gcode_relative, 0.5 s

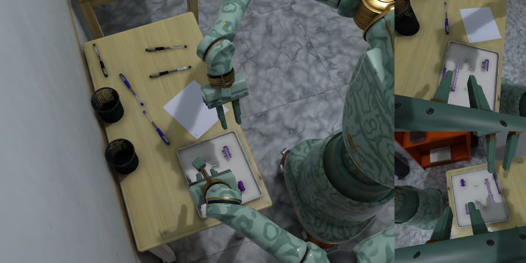R 489 -118 206, -6 57 -82, 99 12 1, 30. L 589 -5 149, 4 -57 -82, -100 -9 1, 29. Base. Camera 654 273 1160, -7 -37 -92, -97 25 -3

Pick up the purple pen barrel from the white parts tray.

T1 G91 G1 X0.3 Y-0.2 Z-43.9
T2 G91 G1 X0.0 Y0.2 Z-43.8
